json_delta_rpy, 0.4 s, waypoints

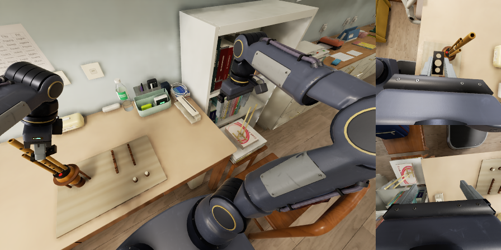R 318 -387 1102, 0 0 -100, 0 100 0, 110. L 438 233 1113, -2 52 -85, 100 3 0, 27. Base. Camera 40 -38 1480, 57 -32 -76, -49 -87 0

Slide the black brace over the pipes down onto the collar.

{"right": {"position": {"x": 0.1, "y": 0.0, "z": 0.0}}, "left": {"position": {"x": 48.9, "y": 50.4, "z": 59.3}, "rotation": {"roll": 0.6, "pitch": -0.2, "yaw": -0.8}, "grip": 0.00}, "base": {"forward": 0.0, "left": 0.1, "turn_left": 0.0}}
